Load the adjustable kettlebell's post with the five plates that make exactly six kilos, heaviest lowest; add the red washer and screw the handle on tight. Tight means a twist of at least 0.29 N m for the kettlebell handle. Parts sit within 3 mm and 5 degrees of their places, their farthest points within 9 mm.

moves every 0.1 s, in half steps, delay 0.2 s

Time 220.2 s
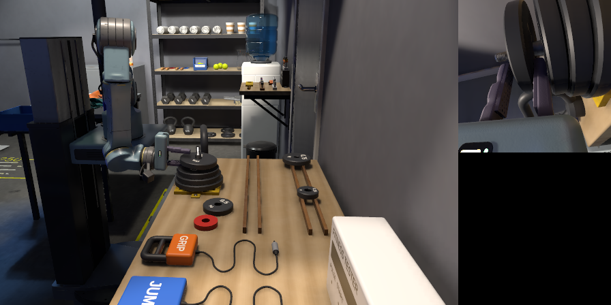C518 R470591499599508494492600501026e424505505

R483460495493502528500
R501458486491502533500
R510466474491504535511
R514476465492504536500
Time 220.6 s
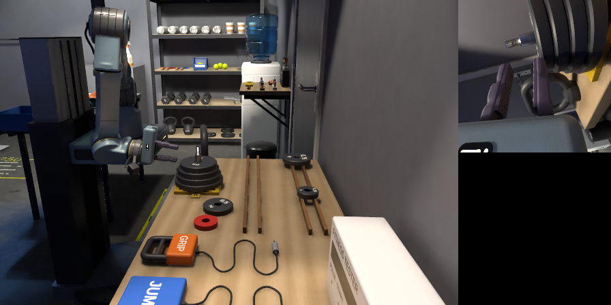C518 R462586498598519493481598498026e422496510

R518490460492504538500
R519502456490504537500
R519508456491504535500
R519512456492504536500
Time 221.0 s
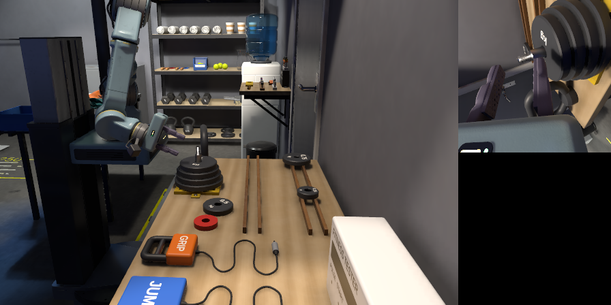C518 R465581491589543489456589492037e434484526

R519516456492504538500
R519520458490504537500
R518522460490502537500
R519522462492502538500
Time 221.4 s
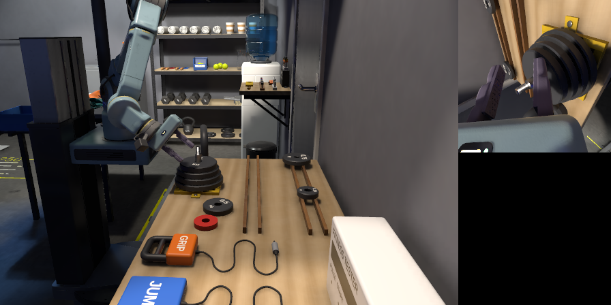C518 R470583482574565483433573488037e444482534

R520522461492504538500
R519524462492504536500
R519526462492502538500
R519526462490502537500
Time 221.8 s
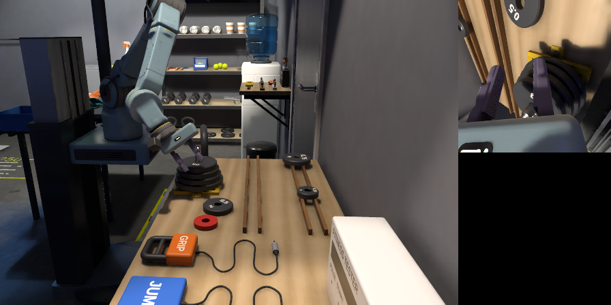C518 R474588473554581476416551485037e455486540

R519524462490504537500
R519524462492504536500
R521524463492504536500
R517522468492502531500
